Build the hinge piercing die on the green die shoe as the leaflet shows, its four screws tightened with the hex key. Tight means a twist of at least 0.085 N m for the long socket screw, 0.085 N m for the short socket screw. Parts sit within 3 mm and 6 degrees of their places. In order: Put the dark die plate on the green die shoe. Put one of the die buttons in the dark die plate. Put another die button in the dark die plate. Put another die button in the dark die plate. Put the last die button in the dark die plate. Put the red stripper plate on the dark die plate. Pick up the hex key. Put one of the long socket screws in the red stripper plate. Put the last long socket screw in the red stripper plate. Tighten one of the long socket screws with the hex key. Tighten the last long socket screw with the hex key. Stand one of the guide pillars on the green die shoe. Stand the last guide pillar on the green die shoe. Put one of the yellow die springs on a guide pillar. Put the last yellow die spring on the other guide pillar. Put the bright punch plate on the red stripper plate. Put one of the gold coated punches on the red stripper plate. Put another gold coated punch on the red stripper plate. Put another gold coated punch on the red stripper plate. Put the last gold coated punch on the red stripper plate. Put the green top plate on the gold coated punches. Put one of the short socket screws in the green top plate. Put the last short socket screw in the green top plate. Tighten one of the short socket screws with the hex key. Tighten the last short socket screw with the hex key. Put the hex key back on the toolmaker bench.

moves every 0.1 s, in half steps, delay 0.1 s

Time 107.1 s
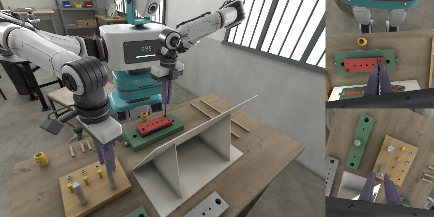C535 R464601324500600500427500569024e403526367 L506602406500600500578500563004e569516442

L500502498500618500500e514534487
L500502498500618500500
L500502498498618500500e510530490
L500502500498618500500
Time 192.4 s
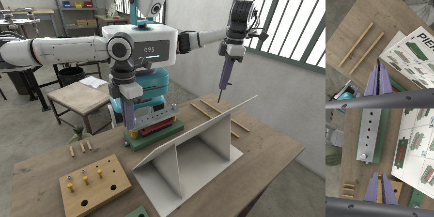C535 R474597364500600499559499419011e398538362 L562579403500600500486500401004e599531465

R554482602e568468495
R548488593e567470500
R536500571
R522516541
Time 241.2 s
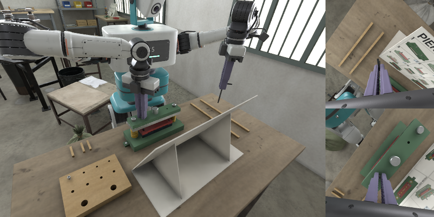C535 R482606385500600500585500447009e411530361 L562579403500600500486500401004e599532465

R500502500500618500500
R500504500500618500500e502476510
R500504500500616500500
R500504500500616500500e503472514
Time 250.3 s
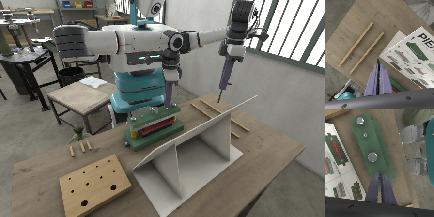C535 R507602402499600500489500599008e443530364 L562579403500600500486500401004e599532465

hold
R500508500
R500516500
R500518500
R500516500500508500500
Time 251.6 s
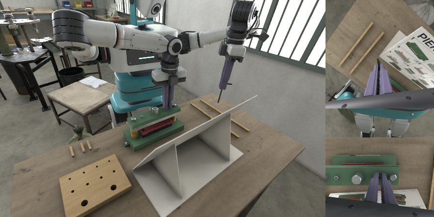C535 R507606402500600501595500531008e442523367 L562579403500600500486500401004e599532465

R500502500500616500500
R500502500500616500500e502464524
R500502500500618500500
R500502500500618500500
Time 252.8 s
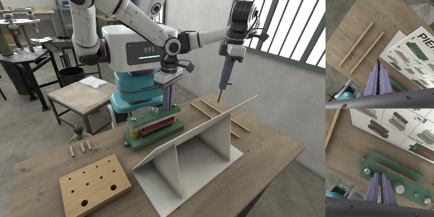C535 R507606402501600500430500428008e445499388 L562579403500600500486500401004e599532465

R500502500500616502500e520468563
R500502498498616500500e517476556
R500502498498616500500e511486535
R500502498500616500500e507496515
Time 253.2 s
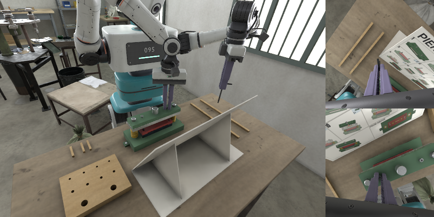C535 R507606402500600500400500508008e448493399 L562579403500600500486500401004e599532465

R500502500500616500500e505500503
R500502500500608500500e506496513
R500502498500568500500
hold
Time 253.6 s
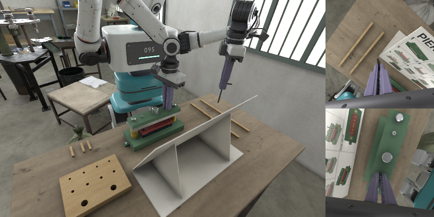C535 R507606402500600500437500578008e449491403 L562579403500600500486500401004e599532465

hold
R500502498500500502500
hold
hold
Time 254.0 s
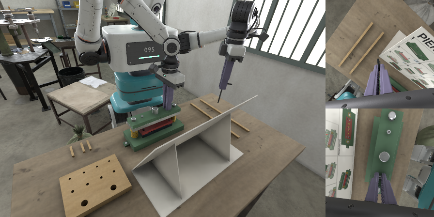C535 R507606402499600500442499581008e449491404 L562579403500600500486500401004e599532465

R500502498498498500517
hold
hold
R500502498500498500500
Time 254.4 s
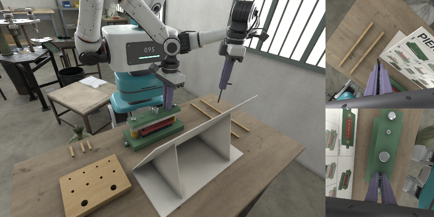C535 R507606402499600500442500581008e450491404 L562579403500600500486500401004e599532465

R500502500
hold
R500494502 L498500500500496500500
R498472498 L484498499500478500500
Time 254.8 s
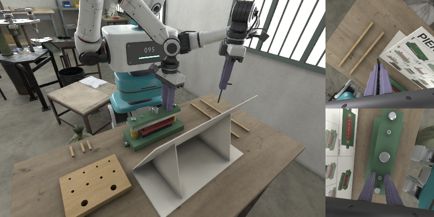C535 R507606402499600500441500581025e450491404 L562579403500600500486500401004e599532465

R493450493 L467496500500454500500
R469444473e441486487 L447494502502428500500e483470483
R444452449e414498455 L433494500502406500500e476460478
R421474427e399516427 L424492498500396500500e471458475
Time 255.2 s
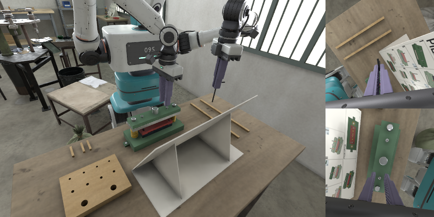C535 R504597400500600500441500581025e442488403 L556578403500600500519500402004e597528463

R409500415e391536415 L422492498500392502500e467458476
R405518414e389552417 L423492500500390502500e463454476
R405526414e388568423 L423490500500390502500e458452479
R405528414e386584432 L425490500500392502500e454450482
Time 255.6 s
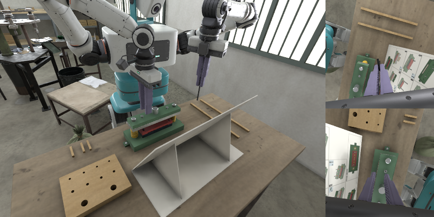C535 R486595382500600500441500581025e418496386 L539576403500600500584500446004e590518457

R404530412e385600442 L425492500500392502500e448448483
R404530412e390610457 L425492502500390502500e443448486
R404530412e400608476 L425492502500390502500e437448489
R407530416e418590495 L427496499500394502500e435450492
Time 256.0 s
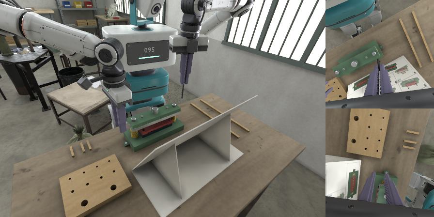C535 R465602363500600501441500581025e393517373 L523574403500600500597500525004e578507453

R414532422e434572506 L433502500500404500500e436456494
R438534442e460550505 L455512500500426500500e453472499
R463534466 L478520500498452502500e476486500
R487520484 L492516501498476502500
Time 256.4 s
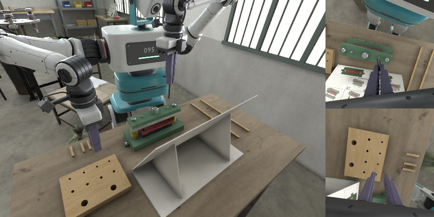C535 R446610346500600500441500581025e378534373 L508576403501600501554499584004e564497452

hold
hold
R500500500 L500498500500500500500
L502502500
L502522498
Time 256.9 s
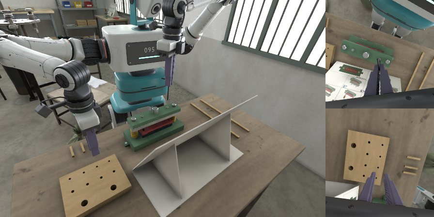C535 R446611345499600500441500581025e377535374 L508577403500600500549500587004e563496452

L500542498
L500542500
L500530500
L500518500
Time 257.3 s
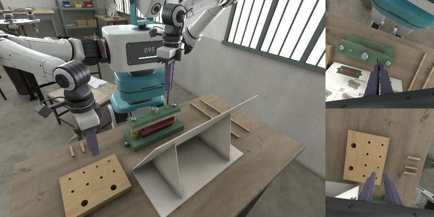C535 R446611345499600500441500581025e377535374 L508583403500600500549500587004e564498450

L500512500500504500500
L500506500500526500500
L500502500500548500500e510514488
L500502500502540500500
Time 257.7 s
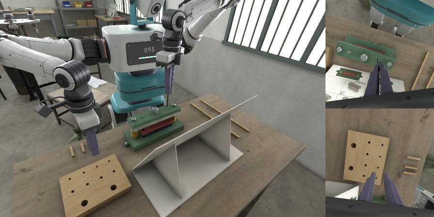C535 R446611345499600500441500581025e377535374 L508587403500600500556500583004e565500448

L500504500502520500500
hold
hold
hold
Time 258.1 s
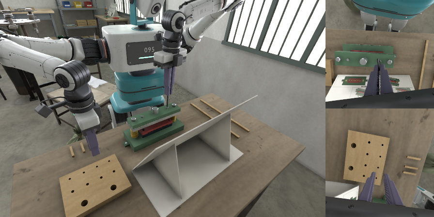C535 R446611345499600500441500581025e377535374 L508587402500600500571500571004e566502446

L500502500500548500500
L500502500500598500500e523534480
L500502500500616500500
L500502500500616500500e522540476
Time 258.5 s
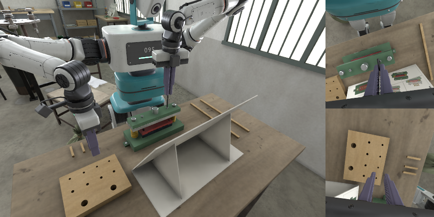C535 R446611345499600500441500581025e377535374 L508587402500600500595500531004e568505444

L500502500500618500500
L500502500500618500500e516538479
L500502500500616500500
L498502500500616500500
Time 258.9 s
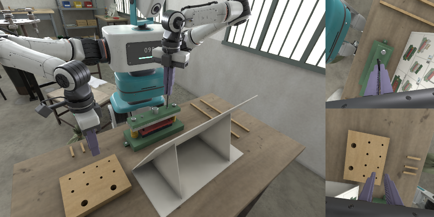C535 R446611345499600500441500581025e377535374 L507587402500600500590500455004e573513439

L500502500500616500500e510536480
L500502500500618500500
L500502500500618500500e507534484
L500502502500616500500
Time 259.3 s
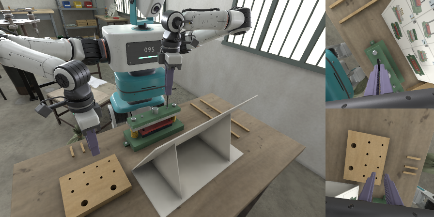C535 R446611345499600500441500581025e377535374 L507587403500600500522500403004e575522435

L500502502500616500500
L500502502500616500500e503532485
L500502502502616500500
L500502502502618500500e501532486
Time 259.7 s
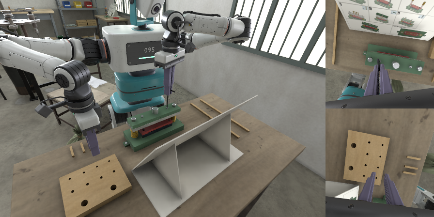C535 R446611345499600500441500581025e377535374 L507587403500600500431500428004e576529432

L500502502502618500500
L500502502500616500500e501522492
L500502502500616500500e500502500
L500502502502618500500
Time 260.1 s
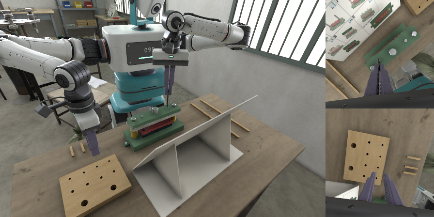C535 R446611345499600500441500581025e377535374 L508587403500600499400500508004e576535429

L500502500502618500500e501522492
L500502500502608500500
L500502502502566500500
L500502502502524500500
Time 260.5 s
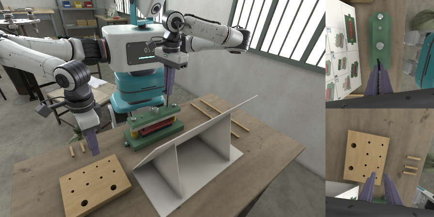C535 R446611345499600500441500581025e377535374 L508587403500600499437500578004e576538428

hold
hold
L500492502
L500486500502490500500
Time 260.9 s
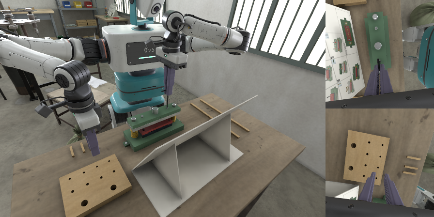C535 R446611345499600500441500581025e377535374 L508587403500600500441500581004e576539427

L500486500500450500500e501478508
L500494500500406500500e505470513
L500500502500386500500
L498500500500384500500e503470514
